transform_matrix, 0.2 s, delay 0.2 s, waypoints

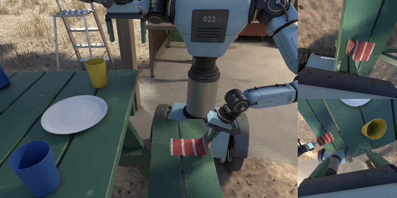R 319 -275 896, 0 0 -100, 0 -100 0, 110. L 337 51 486, 7 -37 -93, 18 -91 38, 2. Camera 1002 6 1114, -80 -25 -55, -27 96 -5
right matrix: 1.000 0.000 0.001 0.319 0.000 -1.000 -0.001 -0.275 0.001 0.001 -1.000 0.896; gripper: 0.110
left matrix: 0.982 0.176 0.075 0.337 0.191 -0.908 -0.372 0.051 0.002 0.380 -0.925 0.486; gripper: 0.002

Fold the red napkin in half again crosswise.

right matrix: 1.000 0.000 0.001 0.319 0.000 -1.000 0.000 -0.276 0.001 0.000 -1.000 0.896
left matrix: 0.982 0.191 0.018 0.345 0.191 -0.977 -0.091 0.022 0.000 0.093 -0.996 0.516; gripper: 0.000
